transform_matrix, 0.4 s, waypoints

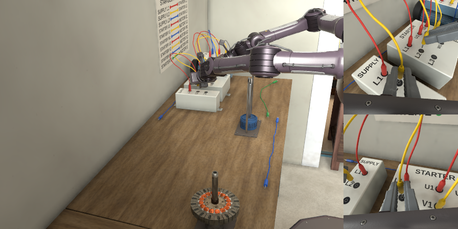R 704 -310 132, 80 29 -53, 34 -94 0, 10. L 707 -179 131, 43 -74 -52, -87 -50 0, 10. Base. Camera 287 1236 667, 33 -84 -43, -94 -35 -5
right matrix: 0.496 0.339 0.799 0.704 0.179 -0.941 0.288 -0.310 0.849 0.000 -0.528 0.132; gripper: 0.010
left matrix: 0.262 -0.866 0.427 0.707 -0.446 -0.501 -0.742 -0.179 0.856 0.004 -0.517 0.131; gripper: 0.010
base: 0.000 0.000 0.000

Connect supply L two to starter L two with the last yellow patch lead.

right matrix: 0.498 0.339 0.798 0.704 0.180 -0.941 0.287 -0.310 0.848 0.001 -0.529 0.115; gripper: 0.000
left matrix: 0.262 -0.865 0.428 0.707 -0.446 -0.502 -0.741 -0.179 0.856 0.003 -0.517 0.114; gripper: 0.000
